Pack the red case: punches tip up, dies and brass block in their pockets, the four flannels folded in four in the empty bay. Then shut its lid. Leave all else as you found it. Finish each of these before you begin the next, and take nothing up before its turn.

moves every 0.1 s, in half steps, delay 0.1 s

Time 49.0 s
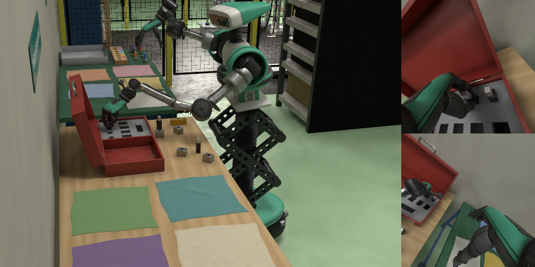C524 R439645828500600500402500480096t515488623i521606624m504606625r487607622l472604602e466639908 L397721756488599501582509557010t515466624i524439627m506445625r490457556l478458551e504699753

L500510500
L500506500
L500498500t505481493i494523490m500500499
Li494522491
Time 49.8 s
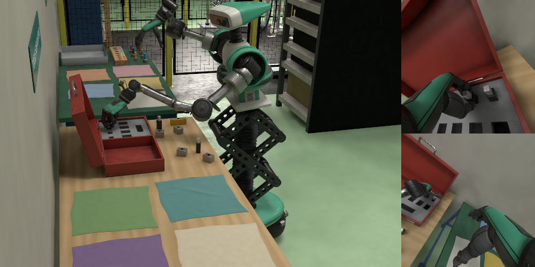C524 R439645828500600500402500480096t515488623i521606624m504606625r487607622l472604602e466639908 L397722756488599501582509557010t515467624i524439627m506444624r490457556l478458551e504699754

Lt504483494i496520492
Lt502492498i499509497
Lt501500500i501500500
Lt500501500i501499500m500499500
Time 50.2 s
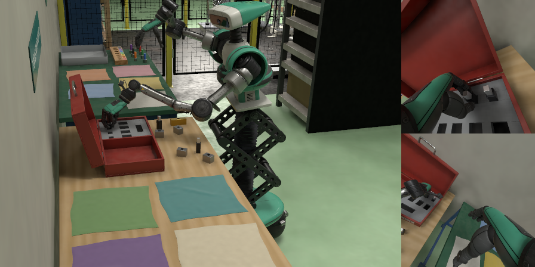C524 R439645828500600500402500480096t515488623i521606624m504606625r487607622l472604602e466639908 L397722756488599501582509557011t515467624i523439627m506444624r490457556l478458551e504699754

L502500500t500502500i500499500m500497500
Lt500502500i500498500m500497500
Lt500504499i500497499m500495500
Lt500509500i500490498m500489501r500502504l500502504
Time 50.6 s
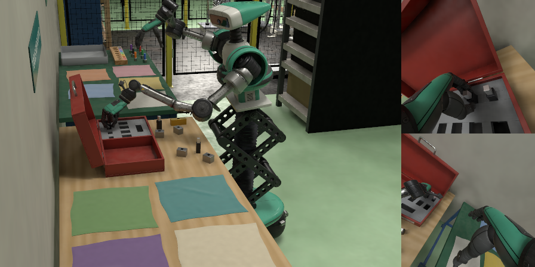C524 R439645828500600500402500480096t515488623i521606624m504606625r487607622l472604602e466639908 L397722756488599501582509557016t515469624i524436627m506442624r490457556l478458551e504699754

Lt500513500i500487498m500485501r500501504l500501503
Lt500509500i500491499m500487501r500502507l501502506
Lt500505500l500501503
Lr499500504l500500503
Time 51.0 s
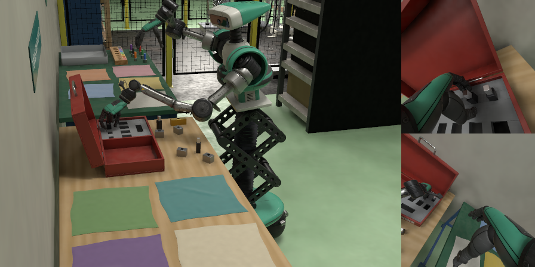C524 R439645828500600500402500480096t515488623i521606624m504606625r487607622l472604602e466639908 L397722756488599501582509557041t515481624i524424625m506426625r490459562l479460556e504699754

Lr500500502l500500502
Lr500500502
Li500501500
Lr500500502l501500501
Lr500500501
hold
L500492500l500501501
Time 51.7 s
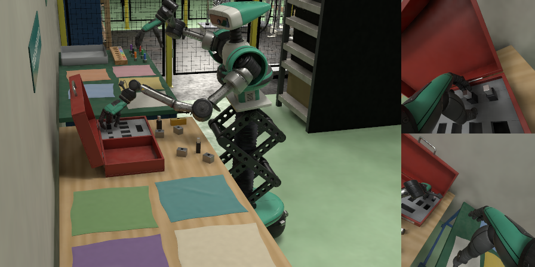C524 R439645828500600500402500480096t515488623i521606624m504606625r487607622l472604602e466639908 L397722756488599501582509557042t515482624i524425625m506425625r490459566l479460559e504699754

L500476500
L502452500
L506428501
L517418508498500498500
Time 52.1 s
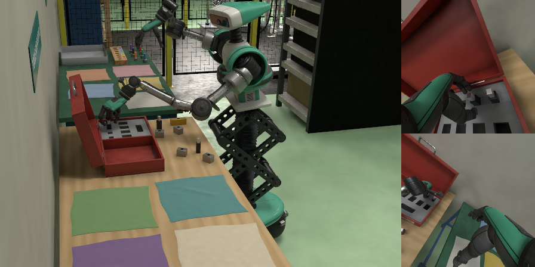C524 R439645828500600500402500480096t515488623i521606624m504606625r487607622l472604602e466639908 L397716756488599501582509557042t515482624i524425625m506425625r490459566l479461560e503698753

L544436522499500496500
L572466537499500494500
L587488542499498494500
L589496543499498494500
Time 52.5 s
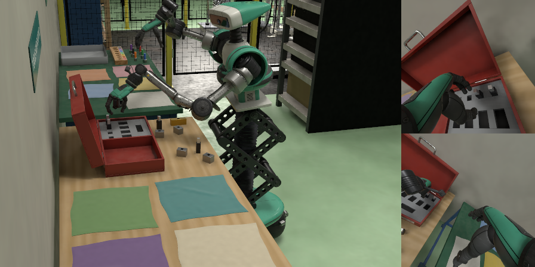C524 R439645828500600500402500480096t515488623i521606624m504606625r487607622l472604602e466639908 L407705761490600500582508557042t515482624i524425625m506425625r490459566l479461560e504697752

L588500545500498492500e531526489
L588500545
L588498545502498492500
L590500545500498492500
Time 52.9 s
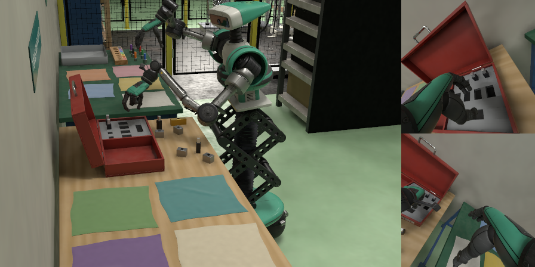C524 R439645828500600500402500480096t515488623i521606624m504606625r487607622l472604602e466639908 L425704770493600500581506558042t515482624i524425625m506425625r490459566l479461560e511703750

L588498545500500492500e517500477
L586498546500500492500e509446424
L575498538500500492500e501408404
L566502527500498492500e499408422
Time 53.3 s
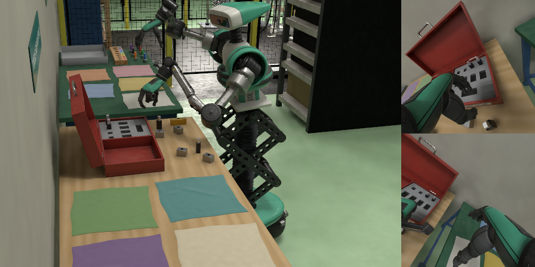C524 R439645828500600500402500480096t515488623i521606624m504606625r487607622l472604602e465639908 L442704780497600499581503559042t515482624i524425625m506425625r490459566l479461560e515702743

L549502519502498492500e499434452
L533502516e498456473
L517500508e499478487
Le501492496
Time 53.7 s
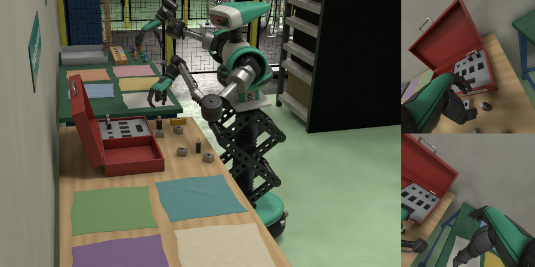C524 R439645828500600500402500480096t515488623i521606624m504606625r487607622l472604602e465639908 L451704783500600499580501560042t515482624i524425625m506425625r490459566l479461560e514688732

hold
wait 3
Li500499500
Lt500505501i499493502m500506497
Lt500515502i496483502m499519485
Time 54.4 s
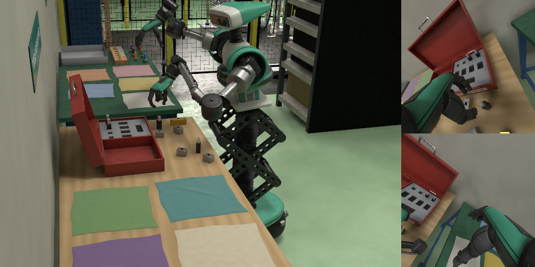C524 R439645828500600500402500480096t515488623i521606624m504606625r487607622l472604602e466639908 L452704783500600500580500559042t515482624i524425625m506425625r490460566l479461560e515687731

Lt500524500i495476500m499529466
Lt500525498i494477497m500525459
Li494486496m501513469
Li496494498m501503482
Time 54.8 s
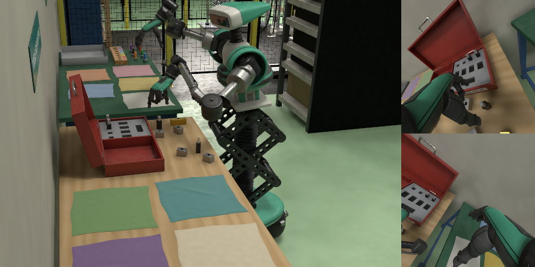C524 R439645828500600500402500480096t515488623i521606624m504606625r487607622l472604602e466639908 L452704783500600500580500560062t515504625i519400626m505454593r490459566l479461560e515687731

hold
Lm500499496
hold
L500500500t500492501i500504501m500500499
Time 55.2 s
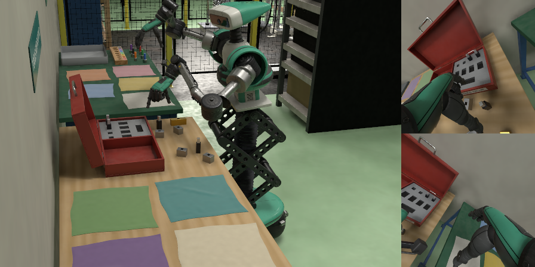C524 R439645828500600500402500480096t515488623i521606624m504606625r487607622l472604602e466639908 L452704783500600500580500559072t515512623i515394624m506456575r490459566l479461560e515687731

L500504500t500486502i500509502e501494496
L500508500t500485501i500512501e502490492
L500510500t500488500i500514500e502488492
L502514502t500490500i500512500e504492493
L502516502t500488500i500512500
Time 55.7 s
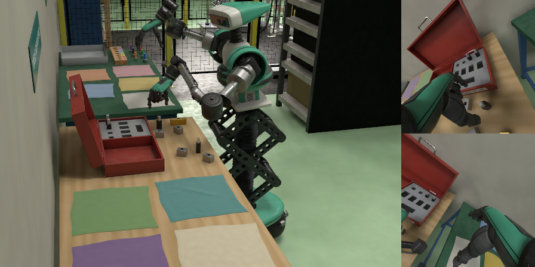C524 R439645828500600500402500480096t515488623i521606624m504606625r487607622l472604602e466639908 L451705783500600499580500560049t515496625i515408625m506456574r490459566l479461560e515685730

L502516500t500488500i500513500
L500516500t500495500i500505500l500500499
L500516500t500502500l500499500
L500516500t500499500i500503500
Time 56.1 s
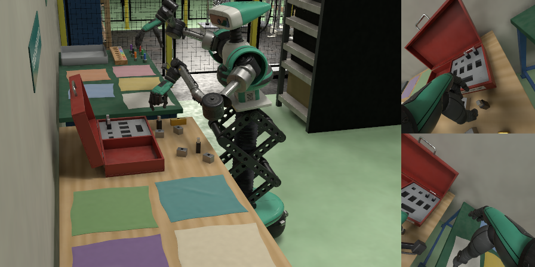C524 R439645828500600500402500480096t515488623i521606624m504606625r487607622l472604602e466639908 L452709784500600500580500559030t515484625i515422625m506456574r490460566l479461560e516685730

L502516500502498500500i500504500
L502516500t500496500
L500516500t500493499i500506499l500500499
L500516500t500499500i500501500l500501500
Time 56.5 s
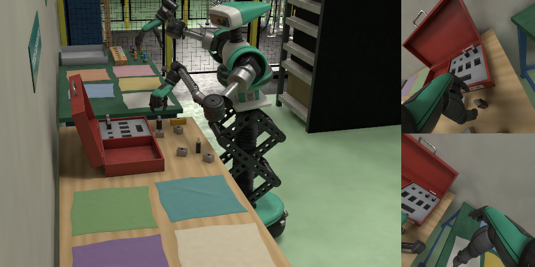C524 R439645828500600500402500480096t515488623i521606624m504606625r487607622l472604602e466639908 L452712784500600500580500560028t515483625i515424625m506457574r490459566l478460560e517687730

L500514500i500499500
L500512500t500502500
L500510500
L502508502
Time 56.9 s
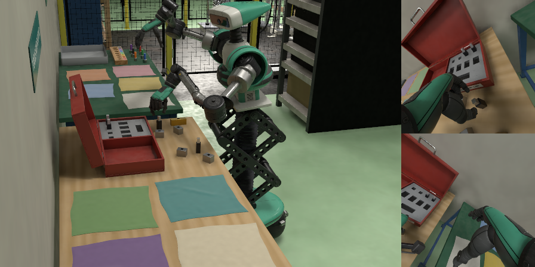C524 R439645828500600500402500480096t515488623i521606624m504606625r487607622l472604602e466639908 L452715784500600500580500560026t515481625i515425625m506457574r490460566l478461560e518688729

L502504502
L500502500
hold
L500500500
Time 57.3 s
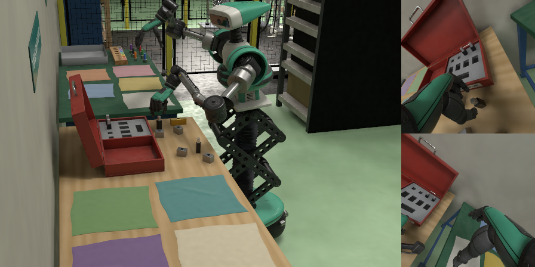C524 R439645828500600500402500480096t515488623i521606624m504606625r487607622l472604602e466639908 L452716784500600500580500560026t515482624i515425625m506457574r490460566l478461560e518688730

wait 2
L500504500
L500512498500502500500
L500524498
L500532498498502500500
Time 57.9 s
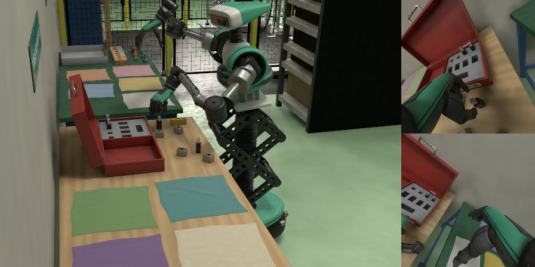C524 R439645828500600500402500480096t515488623i521606624m504606625r487607622l472604602e466639908 L451718783500600500580500560026t515482624i515425625m506457574r490460566l478461560e519689729

L500534500
L500528500
L502522500
L500516500
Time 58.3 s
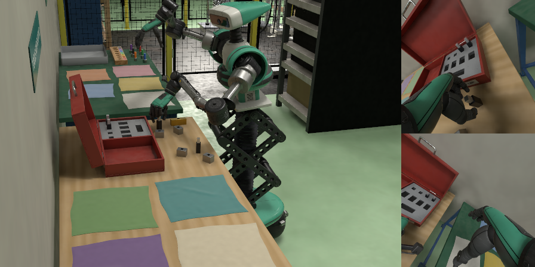C524 R439645828500600500402500480096t515488623i521606624m504606625r487607622l472604602e466639908 L451725783500600500581500559026t515482624i515425625m506457574r490460566l478461560e520691729

L500510498
hold
hold
hold
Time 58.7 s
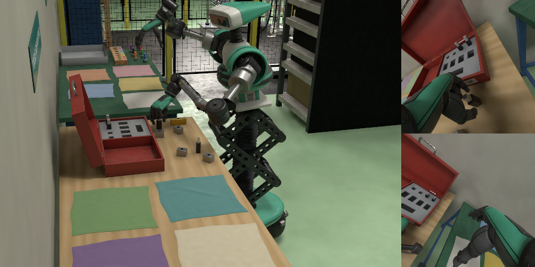C524 R439645828500600500402500480096t515488623i521606624m504606625r487607622l472604602e466639908 L452726783500600499581500559026t515482624i515425625m506457574r490460566l478461560e521691729

Lt500496500i500503500
Lt500495500i500504500
Lt500495500i500504500
Lt500496500i500504500
Lt500496500i500504500
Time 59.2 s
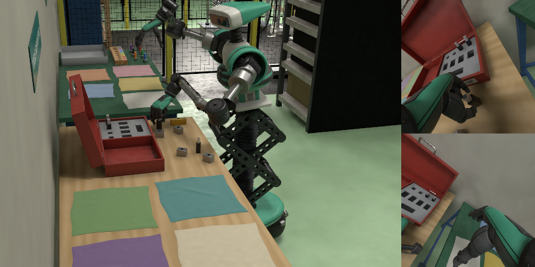C524 R439645828500600500402500480096t515488623i521606624m504606625r487607622l472604602e466639908 L452726783500600499581500559021t515478624i515428625m506457574r490460566l478461560e521691729

Li500504500
Lt500496500i500504500
Lt500496500i500504500
Lt500496500i500504500
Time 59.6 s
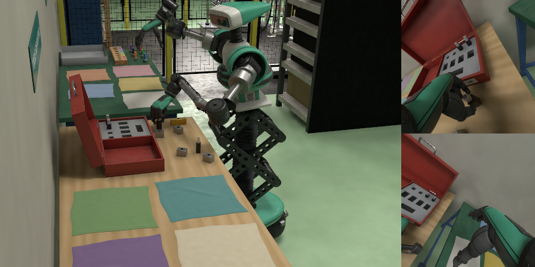C524 R439645828500600500402500480096t515488623i521606624m504606625r487607622l472604602e466639908 L452726783500600499581500559015t515474624i516431625m506457574r490460566l478461560e521691729

Lt500501500i500504500
Li500504500
Li500504500
Li500505500
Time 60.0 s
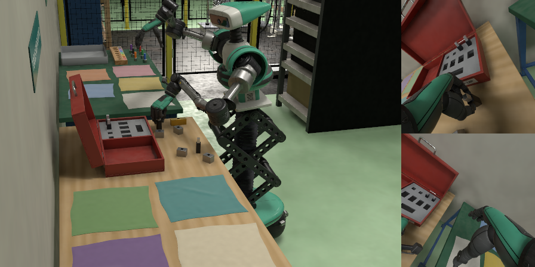C524 R439645828500600500402500480096t515488623i521606624m504606625r487607622l472604602e466639908 L452726783500600500581500559011t515473624i516436625m506457574r490460566l478461560e521691729

Li500505500
Li500503500
Lt500495499i500504498
Lt501491498i501507497m500500497r500500497l501499497
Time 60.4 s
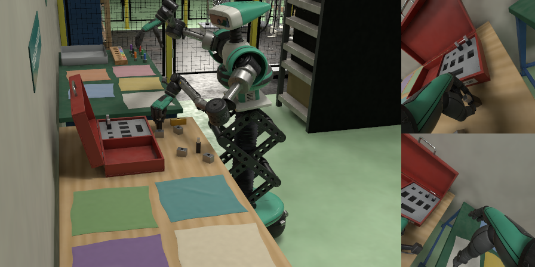C524 R439645828500600500402500480096t515488623i521606624m504606625r487607622l472604602e466639908 L451726783500600499581500559010t515474624i516440626m506457574r490460566l478461560e521691729

Lt501491498
Lm500500497r500500497
Li501507498m500500497r500500497l501500498
Lm500500497l500500498
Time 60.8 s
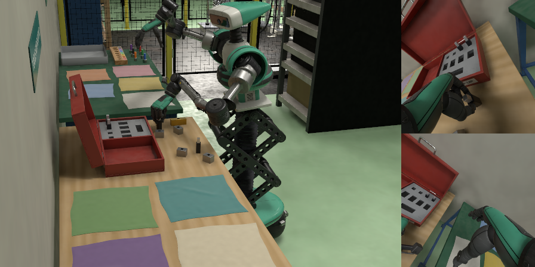C524 R439645828500600500402500480096t515488623i521606624m504606625r487607622l472604602e466639908 L451726783500600499581500559008t515472624i516441625m506456571r490460563l479460557e521691729

Lm500500497r500500497l500500498
Lm500500497r500500497l500500498
hold
L500492502m500500497r500499497l500499498
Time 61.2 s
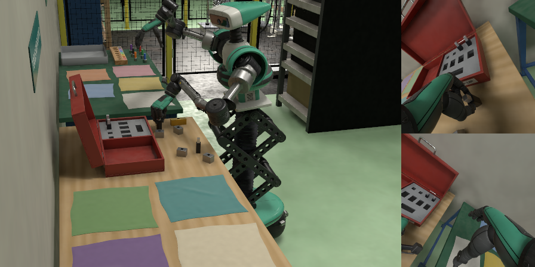C524 R439645828500600500402500480096t515488623i521606624m504606625r487607622l472604602e466639908 L451726783500600499581500559009t515472624i516441625m506456567r490460560l479460554e521691729

L500480500e495488497
L500462500m500500497l500499498e491482494
L500448498t500492498r499499499
L498434500502500500500t500490498i501509497m500499498r499499499l500499499
